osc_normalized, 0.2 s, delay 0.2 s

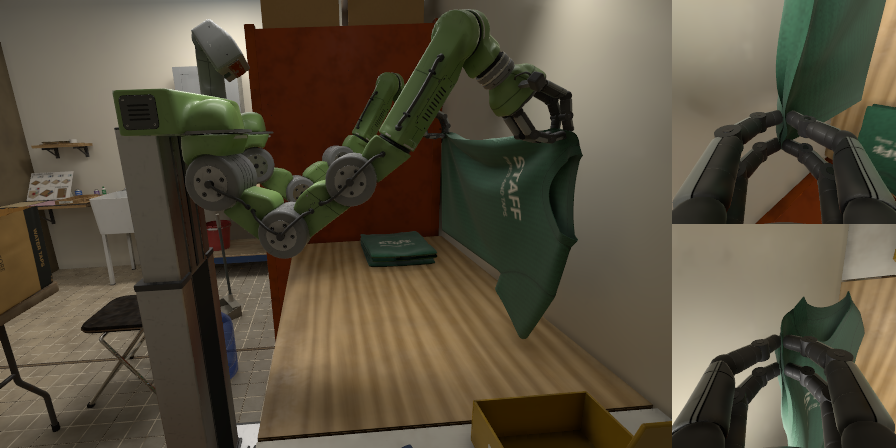R 726 -290 520, 75 -1 -66, -66 0 -75, 0, tips 18 -10 145, 18 6 144, -18 7 144, -18 -10 145. L 732 315 519, 75 -1 -66, -66 1 -75, 1, tips 18 9 144, 18 -8 145, -18 -9 146, -18 5 144. Base. Camera 278 -934 533, 5 97 -25, 100 -6 -5

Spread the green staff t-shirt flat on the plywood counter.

[-0.109, 0.001, -0.095, -0.007, 0.031, -0.001, 1.00, 0.000, 0.000, 0.000, 0.000, 0.000, 0.000, 0.000, 0.000, 0.000, 0.000, 0.000, 0.000, -0.110, 0.005, -0.089, -0.001, 0.013, 0.000, 1.00, 0.000, 0.000, 0.000, 0.000, 0.000, 0.000, 0.000, 0.000, 0.000, 0.000, 0.000, 0.000, 0.000, 0.000, 0.000]
